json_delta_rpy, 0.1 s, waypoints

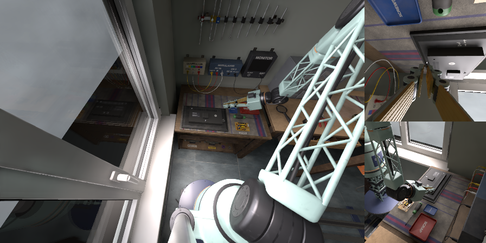R 729 -82 120, 20 79 -59, -97 26 2, 8. Camera 49 217 882, 54 5 -84, 9 -100 0

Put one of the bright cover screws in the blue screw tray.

{"arm": {"position": {"x": 28.7, "y": -41.5, "z": -3.9}, "rotation": {"roll": -20.9, "pitch": 6.9, "yaw": 7.6}, "grip": 0.00}}
